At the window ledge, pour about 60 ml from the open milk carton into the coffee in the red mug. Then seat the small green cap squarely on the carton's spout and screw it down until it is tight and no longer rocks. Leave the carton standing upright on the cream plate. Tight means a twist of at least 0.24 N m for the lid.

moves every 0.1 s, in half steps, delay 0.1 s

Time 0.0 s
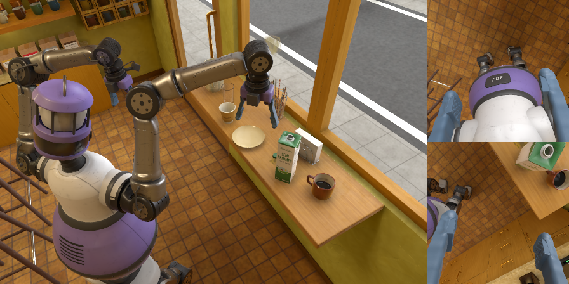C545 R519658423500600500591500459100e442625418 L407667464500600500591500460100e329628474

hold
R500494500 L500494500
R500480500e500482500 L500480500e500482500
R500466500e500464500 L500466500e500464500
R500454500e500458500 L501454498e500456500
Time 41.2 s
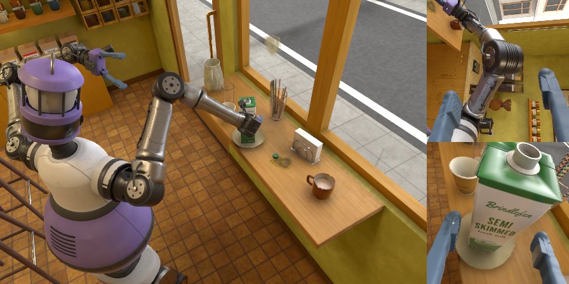C545 R519719493505563577600492500092e449641452 L410637474589517457524403510100e286652508

R530512460470488489500
R537520465470486489500
R539526472470484489500
R539530476469484491500
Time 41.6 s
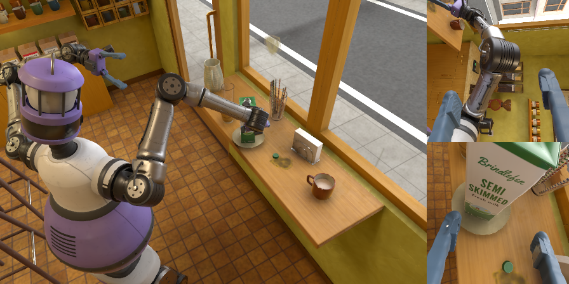C545 R527723485503579561598485514092e452646454 L410637474589517457524403510100e286652508

R538530478469484491500
R540530479471484491500
R540530479471484491500
R540530479471484493500
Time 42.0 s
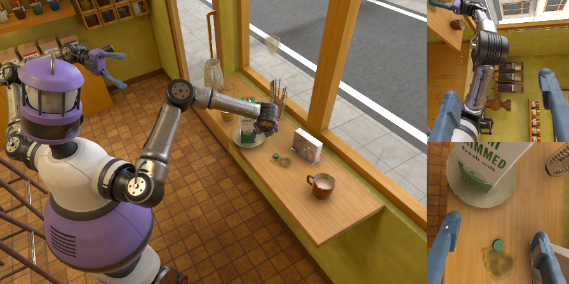C545 R536730480502591541594484531092e458654456 L410637474589517457524403510100e286652508

R538530478470482495500
R536532477472482496500
R533536480472482496500
R528542483471482498500
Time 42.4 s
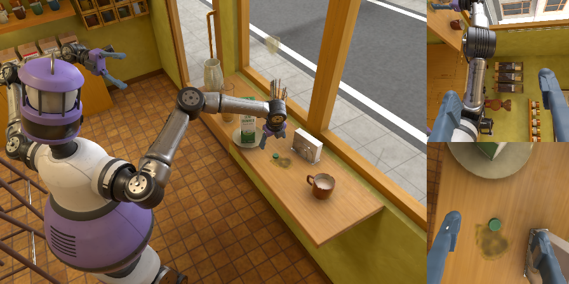C545 R543736476501597522589489545092e464661456 L410637474589517457524403510100e286652508

R519544488473482498500
R509546493477484500500
R503542497483488500500
R501536498492494499500
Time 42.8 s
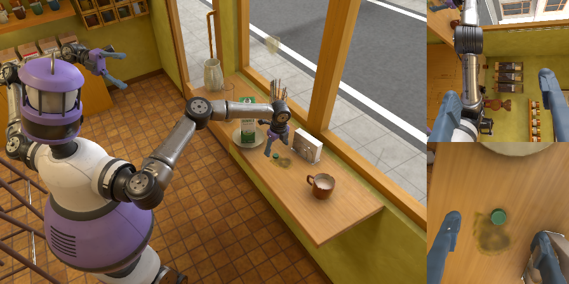C545 R547747473500600501581499558092e470674456 L410637475589517457524403510100e286652508

R500524500496498499500
R499510502
hold
R500500500
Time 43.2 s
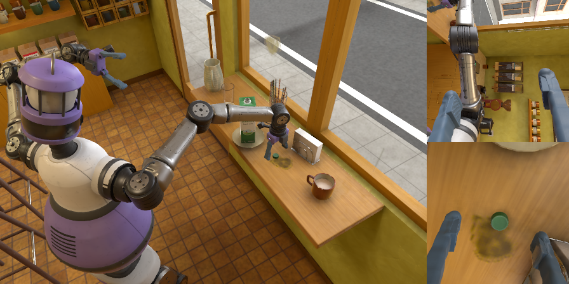C545 R547750473500600500581500559092e471677456 L410637474589517457524403510100e286652508

hold
hold
hold
R501502498
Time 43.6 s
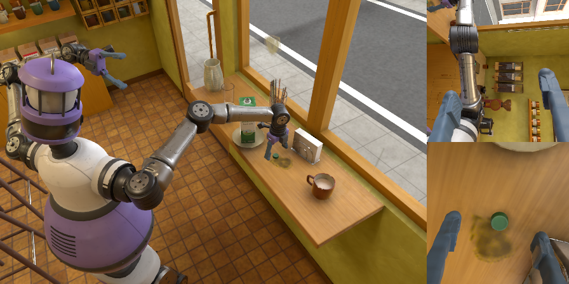C545 R547750473500600500581500559092e471677456 L410637474589517457524403510100e286652508

hold
hold
hold
R502502501500500500462
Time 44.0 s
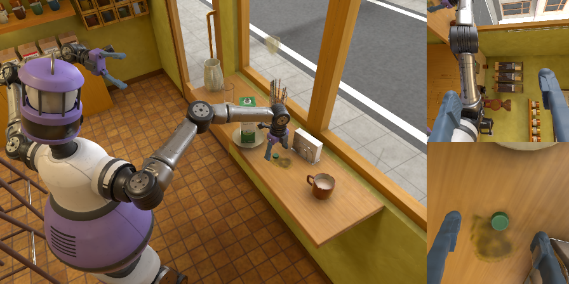C545 R547751473500600500581500559092e471677456 L410637474589517457524403510100e286652508

R501506503
R499508502
R499510502
R501508503
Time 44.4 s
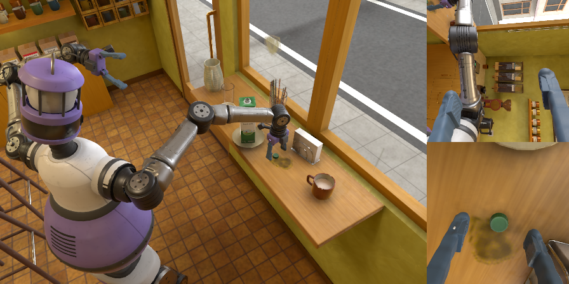C545 R547752474500600500581500559054e471678456 L410637474589517457524403510100e286652508

R502508501
R502508501
R501508503
R501508503
